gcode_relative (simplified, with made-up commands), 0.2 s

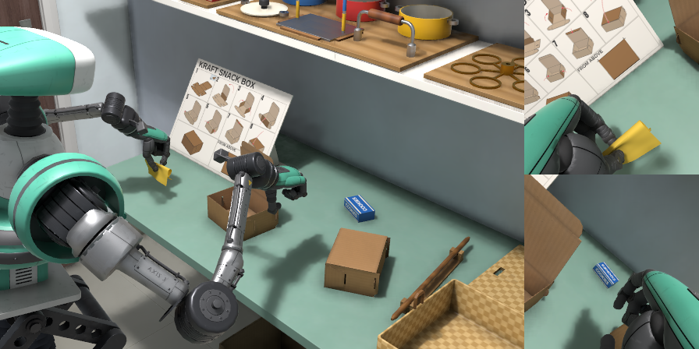R 567 -162 143, 23 6 -97, 95 21 24, 20, tips 16 23 106, 17 72 108, 6 44 75, -10 40 66, -21 39 59. L 451 261 89, -1 -2 -100, -100 -9 1, 0, tips 16 -38 123, 17 -53 124, 7 -45 63, -10 -43 56, -22 -42 51. Base. Camera -254 -1245 984, 50 72 -49, 82 -57 0

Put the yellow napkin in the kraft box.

T2 G91 G1 X9.8 Y-27.3 Z27.3 A-1.5 B-0.1 C-0.2 S0.0
